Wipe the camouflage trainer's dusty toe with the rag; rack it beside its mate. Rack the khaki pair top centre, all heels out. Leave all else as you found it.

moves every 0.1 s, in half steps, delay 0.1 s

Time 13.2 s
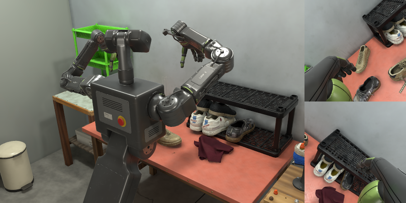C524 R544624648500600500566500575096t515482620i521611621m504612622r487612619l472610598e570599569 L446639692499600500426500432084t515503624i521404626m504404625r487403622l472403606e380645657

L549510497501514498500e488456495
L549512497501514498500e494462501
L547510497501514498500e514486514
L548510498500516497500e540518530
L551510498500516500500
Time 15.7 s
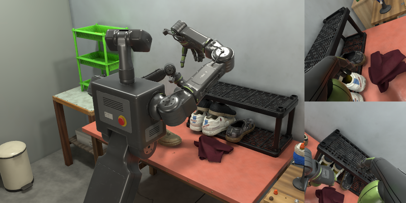C524 R544624648500600500566500575096t515482620i521611621m504612622r487612619l472610598e570599569 L546693664500600500401499514084t515503624i521404626m504404625r487403622l472403606e454672663

L564560444500506497500
L564560441498506499500
L563562440500506500500
L560560440
L557558441501502498500
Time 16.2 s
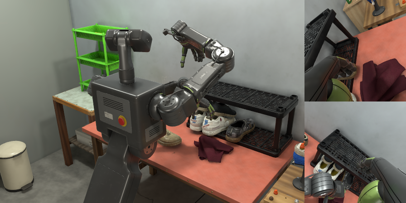C524 R544624648500600500566500575096t515482620i521611621m504612622r487612619l472610598e570599569 L564710649499600500402499519084t515503624i521404626m504404625r487403622l472403606e468677653

L549550447
L537538458501502498500
L522522477
hold
L498498499
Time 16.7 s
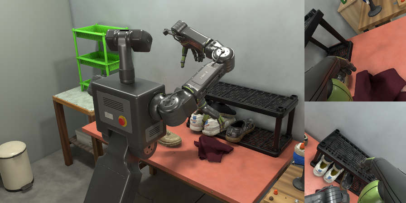C524 R544624648500600501566500575096t515482620i521611621m504612622r487612619l472610598e570599569 L573719641500600500402499520084t515503624i521404626m504404625r487403622l472403606e475679646

hold
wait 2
L497498500
hold
L499498502
hold
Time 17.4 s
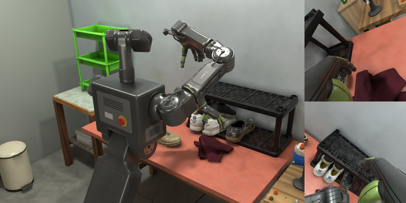C524 R544624648500600500566500575096t515482620i521611621m504612622r487612619l472610598e570599569 L572719641500600500402500520084t515503624i521404626m504404625r487403622l472403606e475679646

L498498499
hold
L498506499
L501530496
L505558491
L509584486
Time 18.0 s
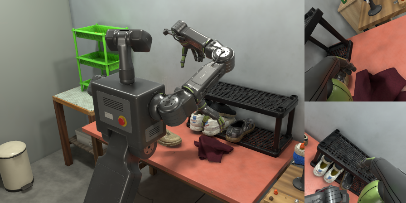C524 R544624648500600500566500575096t515482620i521611621m504612622r487612619l472610598e570599569 L573724641500600500402500520084t515503624i521404626m504404625r487403622l472403606e476681644

L511594486e514514470
L509590486e518504478
L506574492e518496484
L504556495e519490487
L498540499e513494490
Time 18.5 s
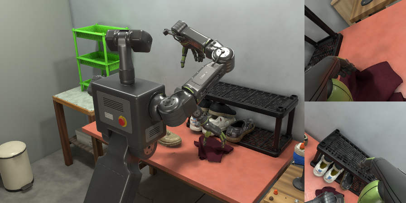C524 R544624648500600500566500575096t515482620i521611621m504612622r487612619l472610598e570599569 L576747638499600500402499520084t515503624i521404626m504404625r487403622l472403606e480682638

L498518499e508496494
hold
hold
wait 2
L497498500
hold
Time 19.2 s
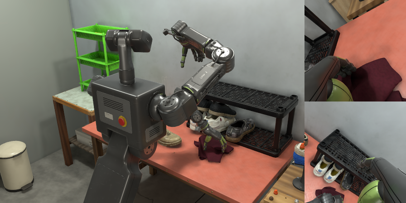C524 R544624648500600500566500575096t515482620i521611621m504612622r487612619l472610598e570599569 L576751638500600500402500520084t515503624i521404626m504404625r487403622l472403606e481682638

L497500497
L497500497
hold
L498500499
hold
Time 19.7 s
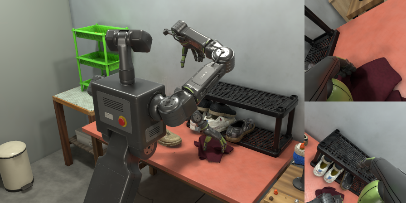C524 R544624648500600500566500575096t515482620i521611621m504612622r487612619l472610598e570599569 L576752638500600500402500520084t515503624i521404626m504404625r487403622l472403606e481682637

L498500499t500495500i500504500m500505500r500504500l501515503
L497500500
L496500499t500496500i500504500m500505500r500504500l500512502
L497500497t500496500i500504500m500505500r500504500l500508501
L498500499t500496500i500504500m500505500r500504500l500507500
